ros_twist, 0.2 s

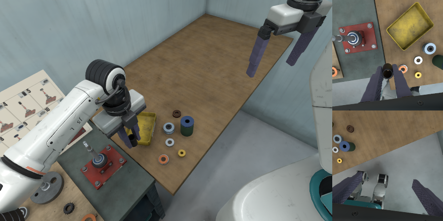R 410 -161 316, 0 0 -100, 0 -100 0, 128. L 403 288 167, 0 0 -100, 50 -87 0, 25. Base. Camera 95 249 658, 61 -16 -78, -31 -95 -6

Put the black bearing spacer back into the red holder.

right_twist: {linear: {x: 0.000, y: 0.000, z: 0.000}, angular: {x: 0.00, y: 0.00, z: 0.00}}
right_gripper: {position: 0.128}
left_twist: {linear: {x: 0.031, y: 0.139, z: 0.179}, angular: {x: 0.00, y: 0.00, z: 0.00}}
left_gripper: {position: 0.000}
cmd_vel: {linear: {x: 0.000, y: 0.000}, angular: {z: 0.00}}
